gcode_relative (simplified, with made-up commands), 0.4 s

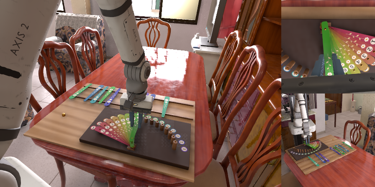R 503 2 82, 0 0 -100, -34 94 0, 19. Base. Camera 76 -258 513, 75 43 -51, 51 -86 3

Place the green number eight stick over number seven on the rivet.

G91 G1 X0.2 Y0.5 Z-16.1 A0.0 B0.0 C0.0 S13.5
